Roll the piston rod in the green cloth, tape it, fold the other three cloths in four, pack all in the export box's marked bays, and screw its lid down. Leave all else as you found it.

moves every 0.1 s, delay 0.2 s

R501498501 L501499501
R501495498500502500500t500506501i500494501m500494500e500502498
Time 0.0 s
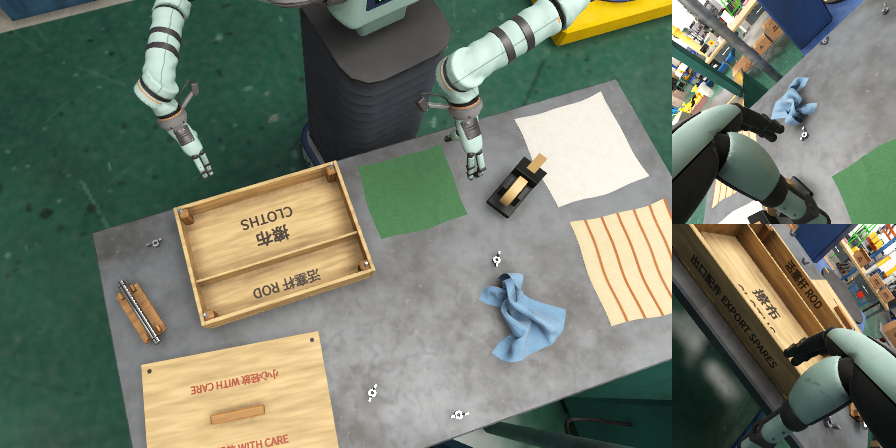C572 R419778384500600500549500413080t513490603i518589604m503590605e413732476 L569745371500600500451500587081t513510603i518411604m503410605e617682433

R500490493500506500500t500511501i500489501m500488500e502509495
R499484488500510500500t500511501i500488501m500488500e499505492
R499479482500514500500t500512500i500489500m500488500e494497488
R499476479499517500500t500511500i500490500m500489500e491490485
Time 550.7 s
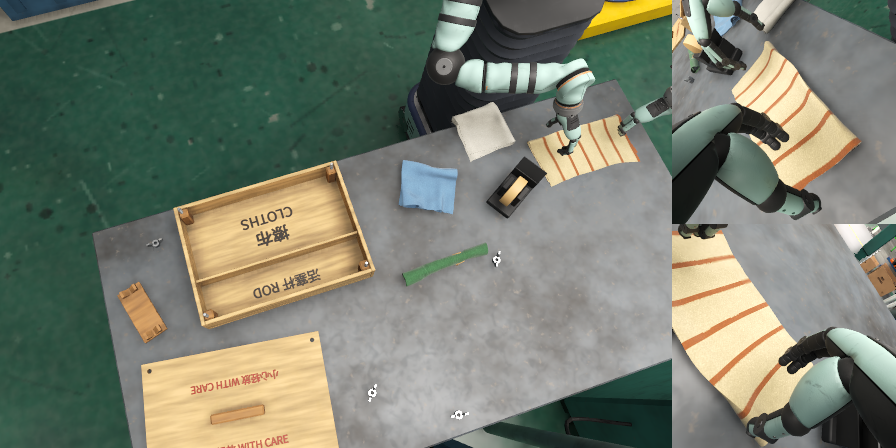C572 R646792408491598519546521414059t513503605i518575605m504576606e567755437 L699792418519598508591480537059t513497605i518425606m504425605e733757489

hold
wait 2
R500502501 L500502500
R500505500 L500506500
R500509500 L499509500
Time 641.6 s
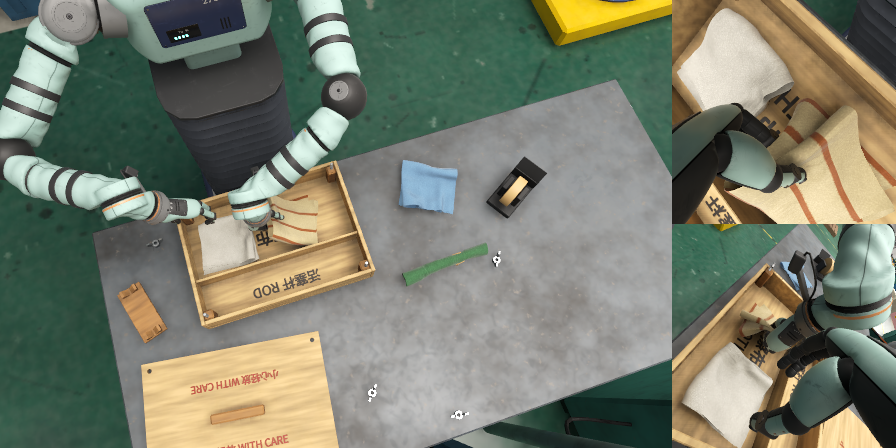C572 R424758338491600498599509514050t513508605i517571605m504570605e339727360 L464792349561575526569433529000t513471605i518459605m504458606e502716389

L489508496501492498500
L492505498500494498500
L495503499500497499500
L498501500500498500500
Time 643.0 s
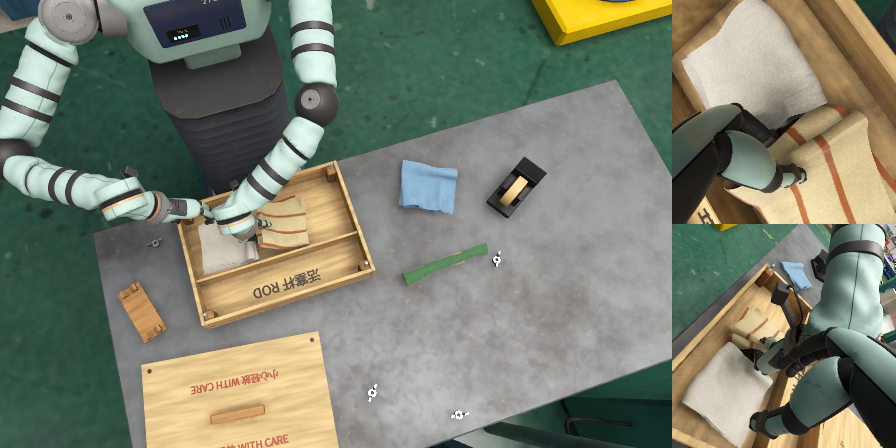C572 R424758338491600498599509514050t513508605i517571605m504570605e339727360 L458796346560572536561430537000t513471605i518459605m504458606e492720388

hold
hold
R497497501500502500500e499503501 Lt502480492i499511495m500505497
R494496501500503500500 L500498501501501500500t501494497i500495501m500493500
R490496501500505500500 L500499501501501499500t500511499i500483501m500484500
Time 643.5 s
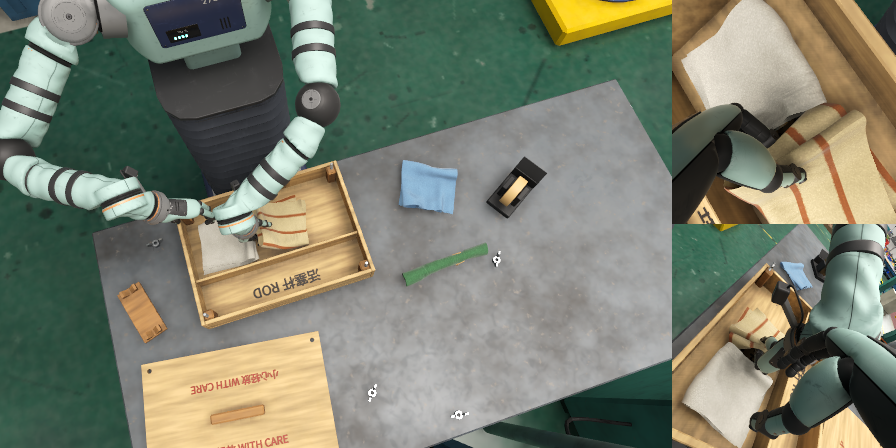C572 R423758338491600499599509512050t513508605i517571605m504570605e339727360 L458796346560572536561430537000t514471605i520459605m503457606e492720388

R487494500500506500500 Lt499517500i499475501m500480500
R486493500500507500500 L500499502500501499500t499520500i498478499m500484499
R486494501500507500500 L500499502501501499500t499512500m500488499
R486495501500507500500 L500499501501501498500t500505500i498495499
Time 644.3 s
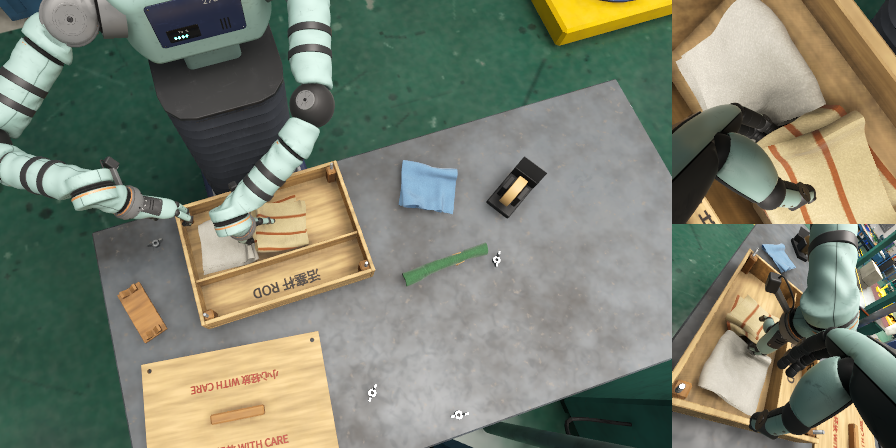C572 R411754337492600500599508494050t513508605i517571605m504570605e327723366 L458796346563569536560428535042t512489605i517433605m503435605e489720387

R495497501500503500500 L497492500499501503500
L497491500498501504500
L498493500498500503500m500501500
Lm500502500
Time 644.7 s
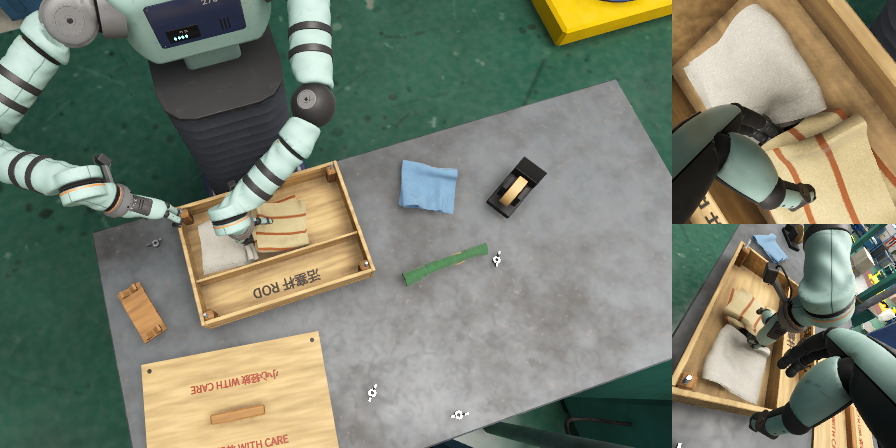C572 R408753337492600501599508488050t513508605i517571605m504570605e324721367 L456794345560572534563431535044t512488605i517433605m503431605e491719387

hold
hold
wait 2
L496494499t500506500i500494500m500494500
L493487497499500502500
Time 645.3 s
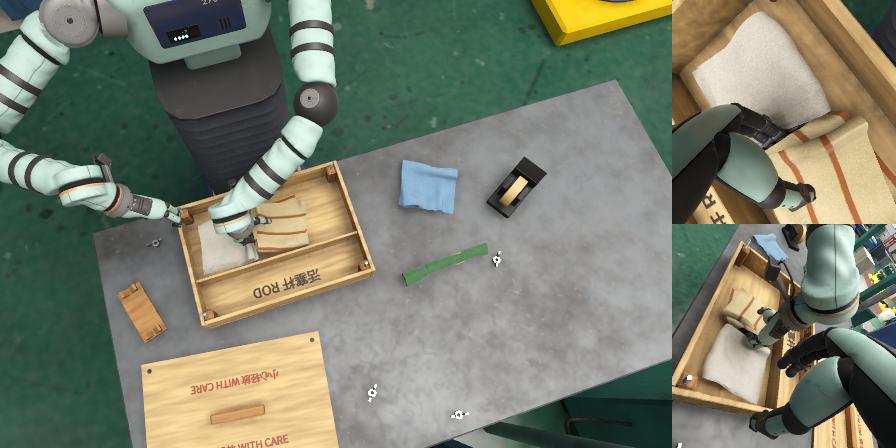C572 R408753337491600501599509488050t513508605i517571605m504570605e324721367 L456794345560573533564432536043t512488605i517433605m503433605e491719387

L497477498497499506500e512484498
L504468500494497510500
L511467502493495511500
L518470502493493511500
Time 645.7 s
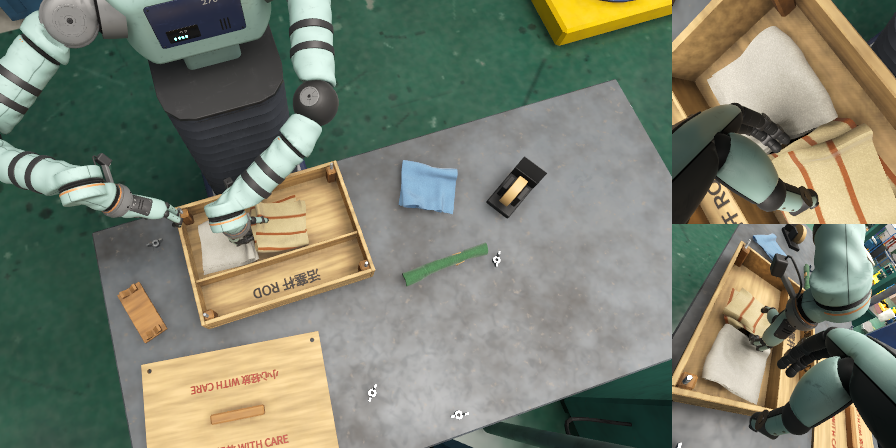C572 R408753337492600501599508488050t513508605i517571605m504570605e324721367 L454787343555577531567437539054t512494605i517427605m503427605e497712387

L523475502493491510500
L527481502493488508500
R500498501 L528484502494487508500
L529485502494487507500
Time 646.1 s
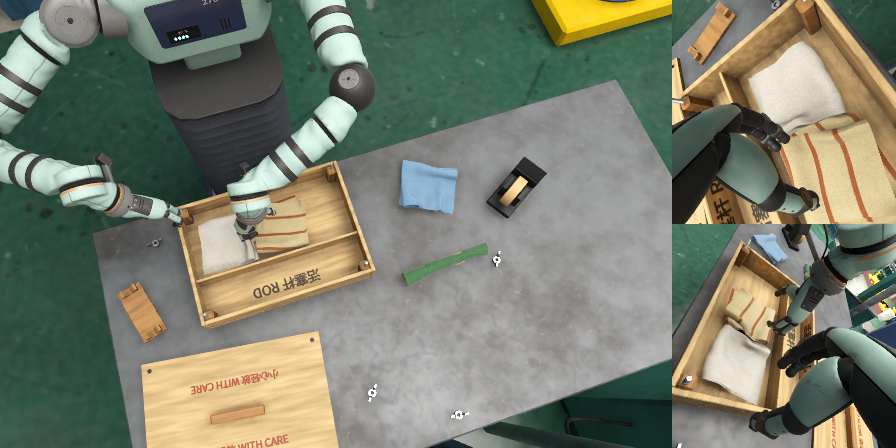C572 R408753337491600501599509488050t513508605i517571605m504570605e324721367 L462775344539588527570453553054t512494605i517427605m503427605e516706392

L530486502494487507500
L531487503494487507500
L532488503494487506500
L532490502493487505500
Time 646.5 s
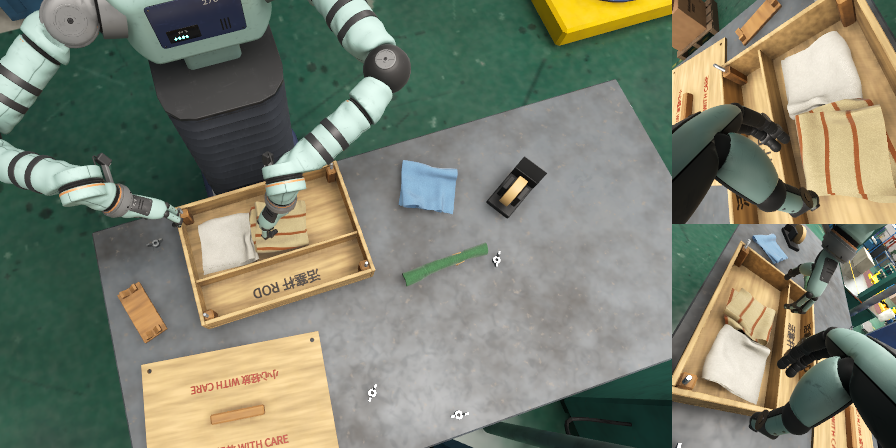C572 R408753337492600501599508488050t513508605i517571605m504570605e324721367 L474770344523594524562467571054t512494605i517427605m503427605e531703402

L533494502493487505500
L534497502493487504500
L535500501494487503500
L534502501494487503500
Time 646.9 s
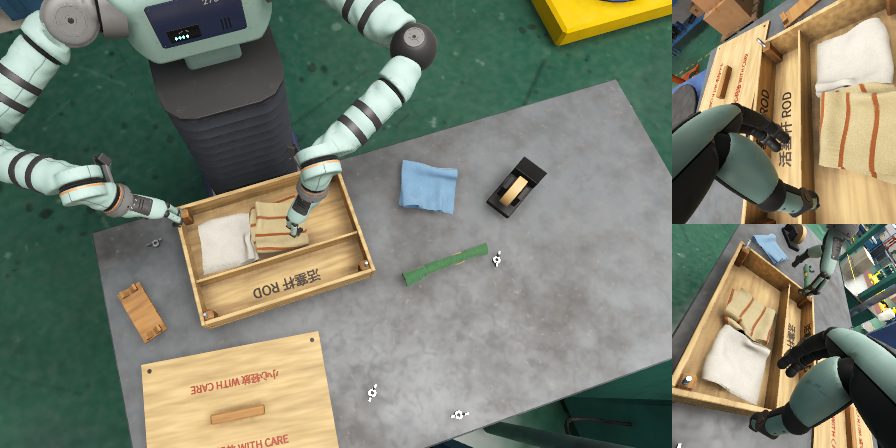C572 R408753337491600501599509488050t513508605i517571605m504570605e324721367 L488767344511598517548480585054t512494605i517427605m503427605e542702413

L534502501493488503500
L534502502493488502500
L534503502493487502500
L533503501494488502500
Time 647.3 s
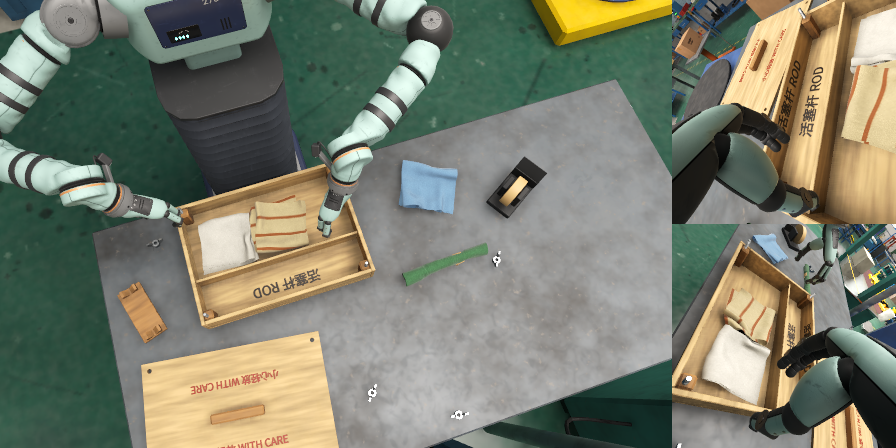C572 R408753337491600501599509488050t513508605i517571605m504570605e324721367 L503768344504600509532491594054t512494605i517427605m503427605e549704424

L525501501495491502500
L515500501497494501500
L506500501
L501499501
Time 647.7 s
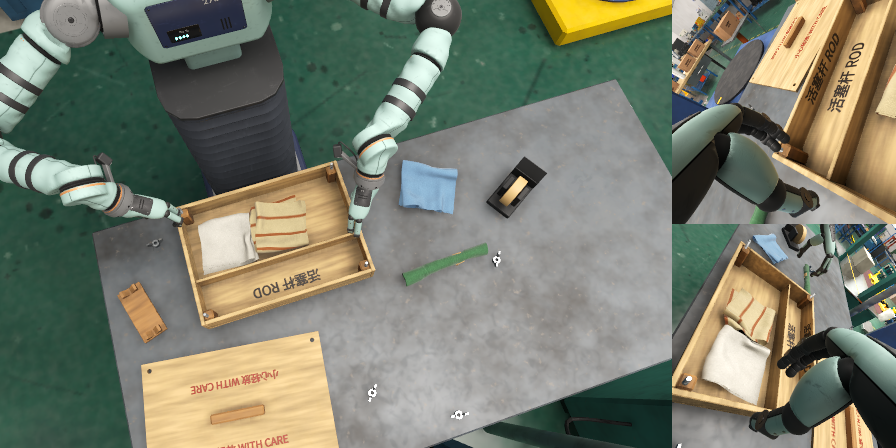C572 R409753337491600501599509488050t513508605i517571605m504570605e324721367 L515769344500600501517499599054t512494605i517427605m503427605e552705430

hold
hold
hold
hold
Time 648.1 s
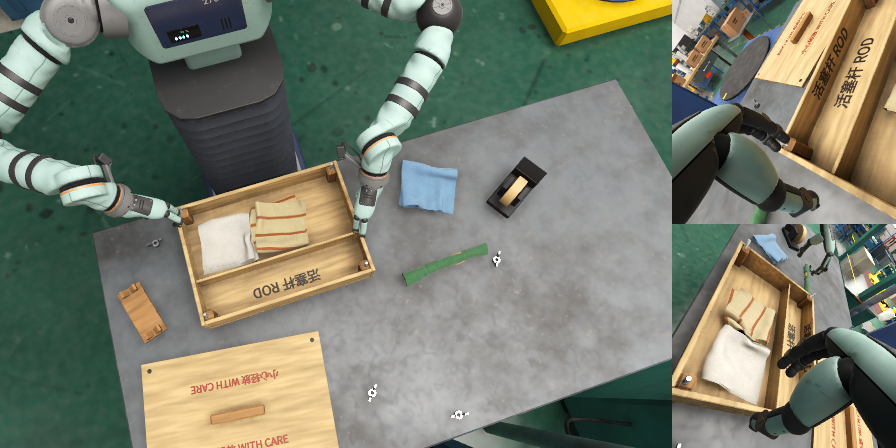C572 R409753337491600501599509488050t513508605i517571605m504570605e324721367 L516769344500600501515499599054t512494605i517427605m503427605e552705431

hold
L499499501
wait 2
L499498501
hold
B499503500
B496512500
B492524501
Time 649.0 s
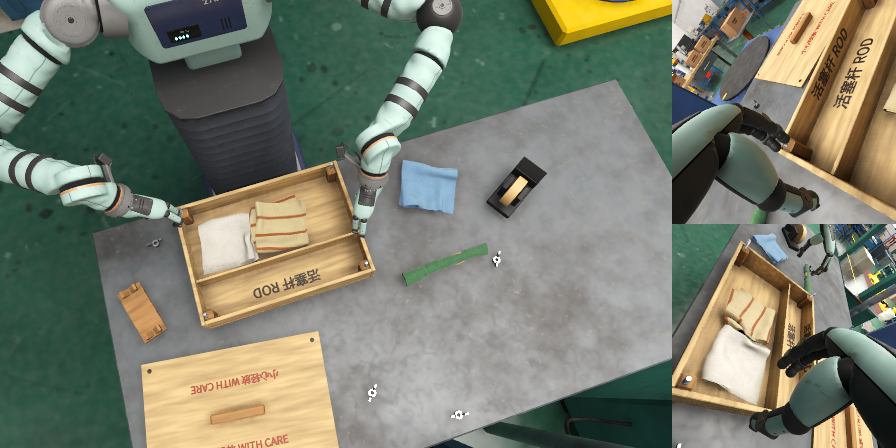C572 R409753337492600501599508488050t513508605i517571605m504570605e324721367 L516769345501600501515499599054t512494605i517427605m503427605e553705431

L505499504499500501500 B488536501
B484547501
B481554501
B480557501
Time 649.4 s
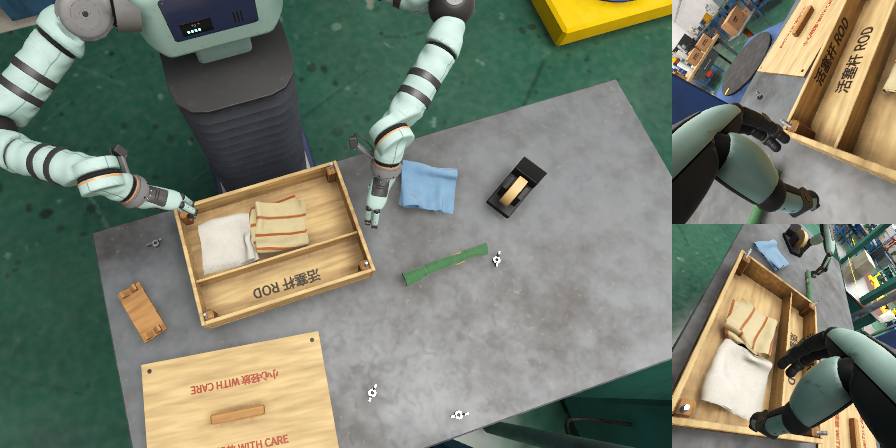C572 R421753346492600501599508489050t513508605i517571605m504570605e337721376 L528769354500600500515500599054t512494605i517427605m503427605e566705441

B481558501
B481555502
B483549502
B486541501
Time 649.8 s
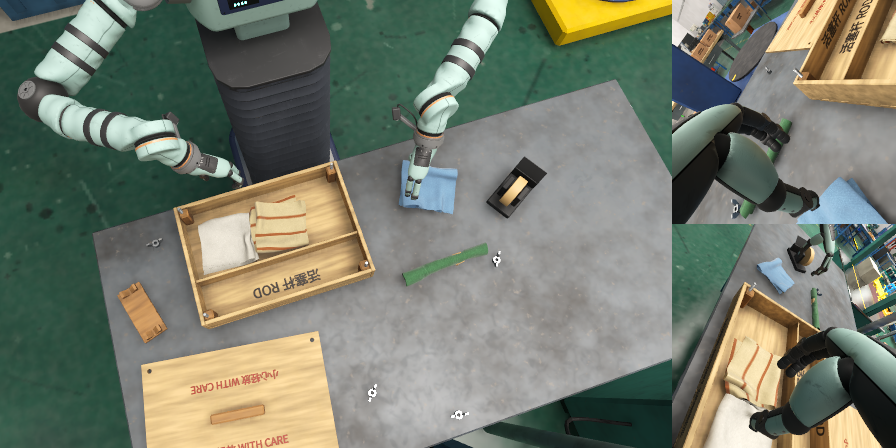C572 R444753363491600500599509489050t513508605i517571605m504570605e359721392 L551770371500600500515500599054t512494605i517427605m503427605e586705457

B490531500
B494519500
hold
hold
